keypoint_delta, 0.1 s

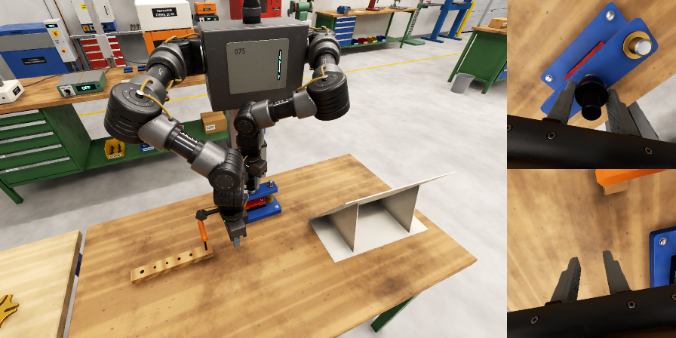R -69 642 422, 0 100 0, -37 0 93, 32. L -16 622 650, 0 100 0, -82 0 57, 41. Base. Camera 1624, -1 64 76, 100 1 0

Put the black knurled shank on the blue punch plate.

R499500500501500500501500500 L499502500509500495493500506 B500500500
